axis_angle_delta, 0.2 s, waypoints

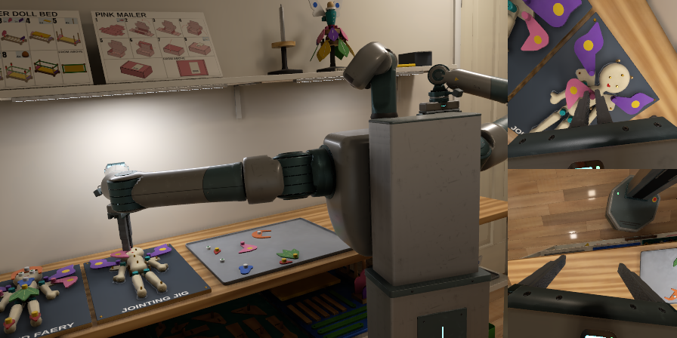R 419 -404 1112, 0 0 -100, 0 100 0, 128. L 531 719 868, 0 -1 -100, 95 -31 0, 14. Base. Camera -920 519 1356, 97 -18 -18, -19 -98 -8

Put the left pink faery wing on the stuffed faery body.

right position: 0.0 -0.1 0.0
left position: -2.1 4.7 -2.4; rotation: 0.02 -0.02 -1.00 13.5; gripper: 1.3
base: 0.0 0.0 0.0
